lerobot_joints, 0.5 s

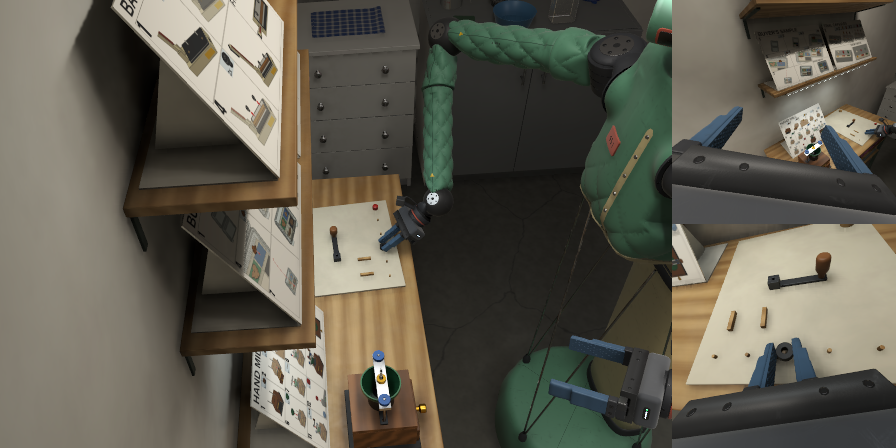R joints 72 54 -124 119 -12 -56 -71, 651 -247 27, 77 12 -62, 15 -99 0, 23. L joints 2 54 54 122 105 -75 144, 528 610 684, 82 -55 -16, -57 -74 -35, 110. Torso joints 890. Base. Camera 863 1073 1495, -4 -70 -72, -99 10 -5
{"right_j1.pos": 72.3, "right_j2.pos": 54.4, "right_j3.pos": -124.0, "right_j4.pos": 119.2, "right_j5.pos": -11.8, "right_j6.pos": -56.4, "right_j7.pos": -70.7, "right_grip.pos": 21, "left_j1.pos": 1.6, "left_j2.pos": 54.1, "left_j3.pos": 54.1, "left_j4.pos": 121.7, "left_j5.pos": 104.5, "left_j6.pos": -74.8, "left_j7.pos": 144.0, "left_grip.pos": 100, "t1.pos": 889.8, "forward.pos": 0.0, "left.pos": 0.0, "turn_left.pos": 0.0}

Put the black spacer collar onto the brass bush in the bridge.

{"right_j1.pos": 74.5, "right_j2.pos": 54.2, "right_j3.pos": -123.2, "right_j4.pos": 122.0, "right_j5.pos": -8.1, "right_j6.pos": -58.5, "right_j7.pos": -73.1, "right_grip.pos": 0, "left_j1.pos": 1.6, "left_j2.pos": 54.0, "left_j3.pos": 54.1, "left_j4.pos": 121.6, "left_j5.pos": 104.6, "left_j6.pos": -74.8, "left_j7.pos": 143.9, "left_grip.pos": 100, "t1.pos": 889.8, "forward.pos": 0.0, "left.pos": 0.0, "turn_left.pos": 0.0}
